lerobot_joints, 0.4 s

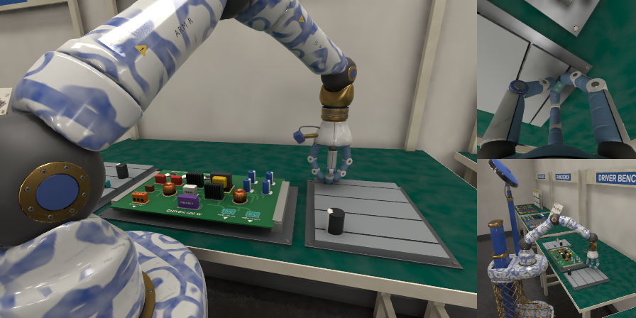R joints -3 47 -20 76 18 60 -42, 612 -93 37, 0 0 -100, 93 36 0, 14, tips 0 -10 143, 17 6 145, -17 7 146. Torso joints 478. Base. Camera 10 -267 299, 75 58 -33, 60 -80 -4
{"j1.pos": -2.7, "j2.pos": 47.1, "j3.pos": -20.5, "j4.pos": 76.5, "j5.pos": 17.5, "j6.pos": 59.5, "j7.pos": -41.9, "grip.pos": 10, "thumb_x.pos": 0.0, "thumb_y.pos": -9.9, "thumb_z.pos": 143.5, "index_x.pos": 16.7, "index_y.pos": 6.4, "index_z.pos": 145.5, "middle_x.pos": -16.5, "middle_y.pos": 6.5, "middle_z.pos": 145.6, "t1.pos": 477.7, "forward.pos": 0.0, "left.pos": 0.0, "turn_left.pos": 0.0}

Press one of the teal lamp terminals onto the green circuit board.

{"j1.pos": -4.3, "j2.pos": 40.3, "j3.pos": -21.4, "j4.pos": 81.3, "j5.pos": 15.8, "j6.pos": 61.4, "j7.pos": -41.2, "grip.pos": 0, "thumb_x.pos": 0.0, "thumb_y.pos": -6.0, "thumb_z.pos": 141.7, "index_x.pos": 1.6, "index_y.pos": 1.8, "index_z.pos": 138.1, "middle_x.pos": -1.5, "middle_y.pos": 1.5, "middle_z.pos": 138.6, "t1.pos": 477.8, "forward.pos": -0.2, "left.pos": -0.1, "turn_left.pos": 0.0}
